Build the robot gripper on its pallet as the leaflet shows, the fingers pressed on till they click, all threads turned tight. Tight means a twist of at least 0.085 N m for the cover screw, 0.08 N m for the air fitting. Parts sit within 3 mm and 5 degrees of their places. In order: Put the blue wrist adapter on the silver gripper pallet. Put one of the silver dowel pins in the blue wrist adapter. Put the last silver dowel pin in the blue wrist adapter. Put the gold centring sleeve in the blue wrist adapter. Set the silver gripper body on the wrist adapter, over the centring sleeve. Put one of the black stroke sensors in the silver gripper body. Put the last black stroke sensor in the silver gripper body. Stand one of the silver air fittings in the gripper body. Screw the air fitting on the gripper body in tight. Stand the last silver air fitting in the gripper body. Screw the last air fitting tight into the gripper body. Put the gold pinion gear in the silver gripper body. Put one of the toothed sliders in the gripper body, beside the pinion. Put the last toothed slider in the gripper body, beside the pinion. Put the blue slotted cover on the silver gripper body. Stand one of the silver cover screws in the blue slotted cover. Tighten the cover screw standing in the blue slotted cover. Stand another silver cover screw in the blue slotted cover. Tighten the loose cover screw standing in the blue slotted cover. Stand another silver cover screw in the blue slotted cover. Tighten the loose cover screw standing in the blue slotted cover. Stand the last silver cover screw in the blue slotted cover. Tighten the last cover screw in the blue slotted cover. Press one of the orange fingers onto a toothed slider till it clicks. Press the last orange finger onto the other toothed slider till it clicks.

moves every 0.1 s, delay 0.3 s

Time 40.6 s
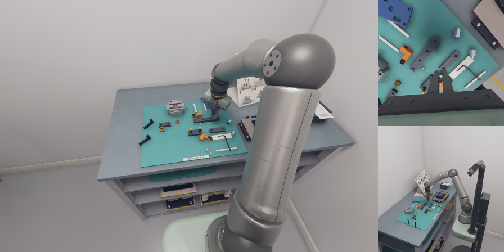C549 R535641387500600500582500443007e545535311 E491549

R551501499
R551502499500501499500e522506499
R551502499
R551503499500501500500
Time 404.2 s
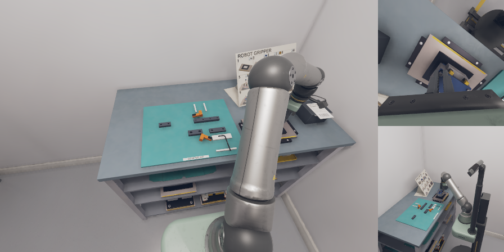C549 R614643383500600501433500426009e546553332 E491549

hold
R500498500500496500500
R500495500500490500500
R500493500500479500500
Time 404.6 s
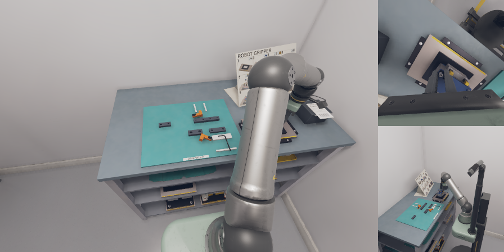C549 R614643383500600500433500426014e546553332 E491549

R500493500500466500500
R500495500500457500500
R500497500500452500500
R500499500500449500500e509495493
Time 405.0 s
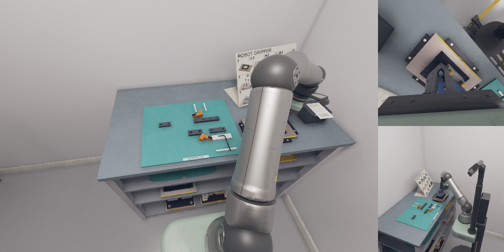C549 R614641383500600500460500408014e548551330 E491549

R500500500500449500500
R500499500500449500500
R500499500500449500500
R500500500500449500500
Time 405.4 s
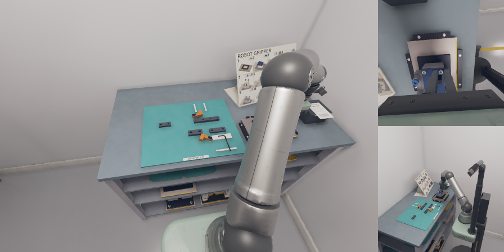C549 R614640383500600500534500406014e552548326 E491549

R500500500500449500500
R500500500500449500500
R500500500500449500500
R500500500500450500500
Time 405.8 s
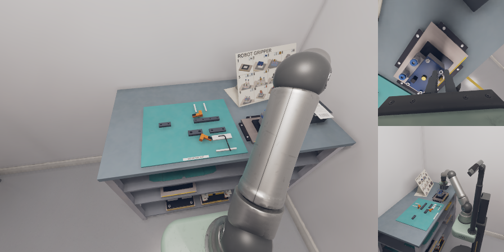C549 R614640383500600500591500458014e557546322 E491549

R501500500500449500500
R500500500500449500500
R500499500500449500500
R500499500500449500500
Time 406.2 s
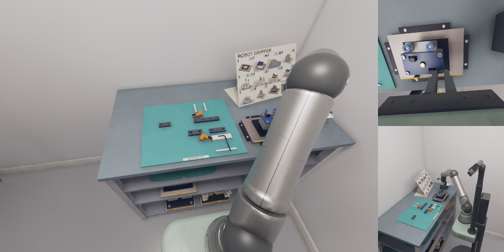C549 R614640383500600500594500534014e563545318 E491549

R500500500500449500500
R500502500500450500500
R500504500501452500500
R500506500501459500500
